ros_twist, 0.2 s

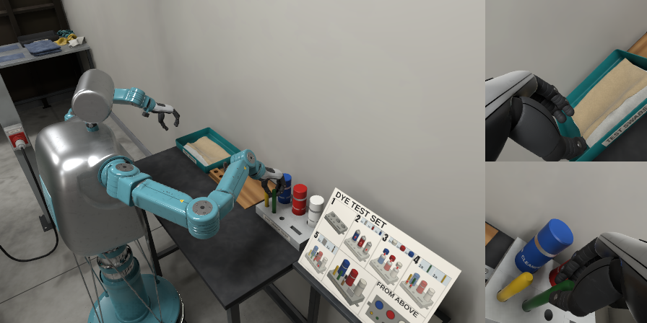R 556 -405 137, 6 -6 -100, 96 -26 8, 9, tips 16 33 124, 21 58 125, 4 57 125. L 460 230 191, 14 -1 -99, -99 9 -14, 33, tips 15 -23 124, 21 -71 125, 4 -71 125. Base. Camera -149 -1219 1038, 47 67 -57, 80 -60 -4

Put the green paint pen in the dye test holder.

right_twist: {linear: {x: 0.001, y: -0.001, z: -0.048}, angular: {x: 0.00, y: 0.00, z: 0.00}}
right_gripper: {position: 0.000}
right_thumb: {thumb_x: 0.000, thumb_y: 0.000, thumb_z: 0.000}
right_index: {index_x: 0.000, index_y: 0.000, index_z: 0.000}
right_middle: {middle_x: 0.000, middle_y: 0.000, middle_z: 0.000}
left_twist: {linear: {x: 0.000, y: 0.000, z: 0.000}, angular: {x: 0.00, y: 0.00, z: 0.00}}
left_gripper: {position: 0.033}
left_thumb: {thumb_x: 0.000, thumb_y: 0.000, thumb_z: 0.000}
left_index: {index_x: 0.000, index_y: 0.000, index_z: 0.000}
left_middle: {middle_x: 0.000, middle_y: 0.000, middle_z: 0.000}
cmd_vel: {linear: {x: 0.000, y: 0.000}, angular: {z: 0.00}}
